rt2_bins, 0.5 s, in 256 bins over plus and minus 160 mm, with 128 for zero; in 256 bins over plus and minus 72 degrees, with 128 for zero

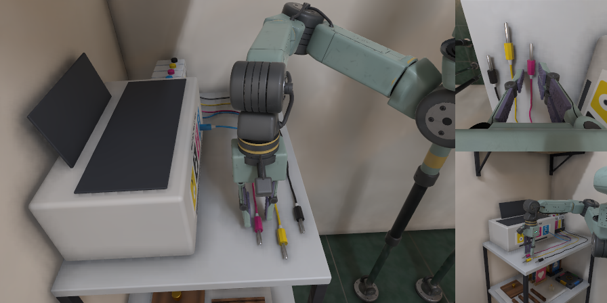R 595 98 34, 0 5 -100, 100 0 0, 27. Camera 634 463 479, 2 -77 -63, -100 2 -5

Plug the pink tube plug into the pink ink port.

0 128 128 119 128 128 128 205
